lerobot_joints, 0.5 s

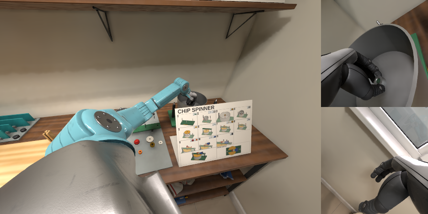R joints 24 78 3 129 65 -92 49, 411 -401 283, 0 0 -100, 97 -26 0, 60, tips 15 9 125, 24 84 126, 6 84 125. L joints 43 43 -12 73 39 -68 4, 599 480 120, 5 2 -100, -99 -14 -5, 14, tips 15 -32 124, 24 -62 125, 7 -59 125. Torso joints 358. Base. Head 58 38. Camera 98 74 577, 42 67 -61, 85 -53 0
{"right_j1.pos": 24.4, "right_j2.pos": 77.8, "right_j3.pos": 3.3, "right_j4.pos": 128.8, "right_j5.pos": 65.3, "right_j6.pos": -92.2, "right_j7.pos": 49.3, "right_grip.pos": 63, "right_thumb_x.pos": 14.8, "right_thumb_y.pos": 8.9, "right_thumb_z.pos": 124.7, "right_index_x.pos": 23.6, "right_index_y.pos": 83.9, "right_index_z.pos": 125.9, "right_middle_x.pos": 6.3, "right_middle_y.pos": 84.1, "right_middle_z.pos": 125.3, "left_j1.pos": 43.3, "left_j2.pos": 42.7, "left_j3.pos": -11.9, "left_j4.pos": 72.7, "left_j5.pos": 39.2, "left_j6.pos": -67.8, "left_j7.pos": 4.4, "left_grip.pos": 14, "left_thumb_x.pos": 15.4, "left_thumb_y.pos": -31.6, "left_thumb_z.pos": 124.2, "left_index_x.pos": 23.9, "left_index_y.pos": -61.7, "left_index_z.pos": 125.5, "left_middle_x.pos": 7.0, "left_middle_y.pos": -59.0, "left_middle_z.pos": 125.2, "t1.pos": 357.5, "forward.pos": 0.0, "left.pos": 0.0, "turn_left.pos": 0.0, "pan.pos": 58.0, "tilt.pos": 37.6}

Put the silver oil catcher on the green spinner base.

{"right_j1.pos": 23.8, "right_j2.pos": 77.8, "right_j3.pos": 4.0, "right_j4.pos": 128.9, "right_j5.pos": 65.3, "right_j6.pos": -92.2, "right_j7.pos": 49.3, "right_grip.pos": 62, "right_thumb_x.pos": 14.9, "right_thumb_y.pos": 8.9, "right_thumb_z.pos": 124.7, "right_index_x.pos": 23.5, "right_index_y.pos": 83.5, "right_index_z.pos": 125.9, "right_middle_x.pos": 6.2, "right_middle_y.pos": 83.6, "right_middle_z.pos": 125.3, "left_j1.pos": 42.2, "left_j2.pos": 42.1, "left_j3.pos": -12.1, "left_j4.pos": 72.0, "left_j5.pos": 38.5, "left_j6.pos": -66.1, "left_j7.pos": 4.3, "left_grip.pos": 0, "left_thumb_x.pos": 18.1, "left_thumb_y.pos": -56.3, "left_thumb_z.pos": 114.8, "left_index_x.pos": 21.3, "left_index_y.pos": -47.0, "left_index_z.pos": 119.7, "left_middle_x.pos": 6.0, "left_middle_y.pos": -47.7, "left_middle_z.pos": 119.9, "t1.pos": 357.7, "forward.pos": 0.0, "left.pos": -0.1, "turn_left.pos": 0.0, "pan.pos": 57.9, "tilt.pos": 37.6}
